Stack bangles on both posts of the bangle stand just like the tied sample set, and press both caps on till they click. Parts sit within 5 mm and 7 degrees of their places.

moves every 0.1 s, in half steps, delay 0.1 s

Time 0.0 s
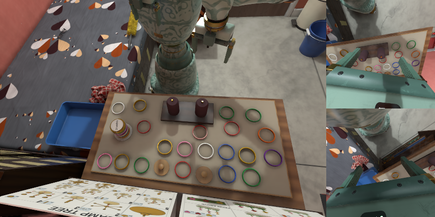C561 R466623429499600500587500450110e400551450 L529620367501600501587500451110e592582398

hold
B501502503
B505507509
L502500500 B510514519
R502500496 B514522528
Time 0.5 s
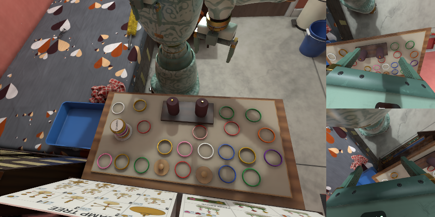C561 R469622426500600499588500453110e402551444 L534620365501600500588499453110e596582398

B518528536
B521533543
B523537548
B525540551
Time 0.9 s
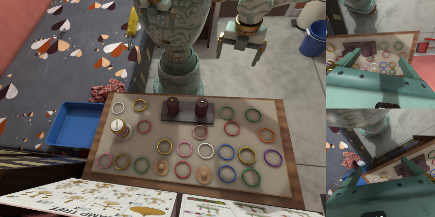C561 R486623409500600500593500464110e417551421 L557620357501600501593500464110e615582397

B526541552
B525540552
B524538549
B522535544
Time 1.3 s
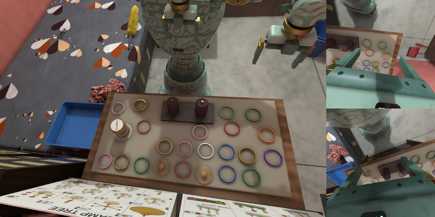C561 R509623392499600500598500478110e439551394 L587620351500600501598500478110e638583400

B519530538
B515523530
B511516521
B506508511
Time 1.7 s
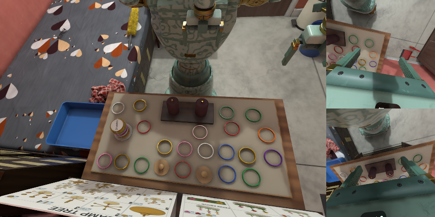C561 R524623384499600500599501487110e454551379 L606621350500600501599500487110e652583403

hold
hold
hold
hold
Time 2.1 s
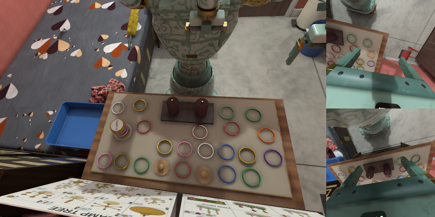C561 R525623384500600499599500487110e455551378 L606620350500600501599500488110e652582403

hold
hold
hold
E490497
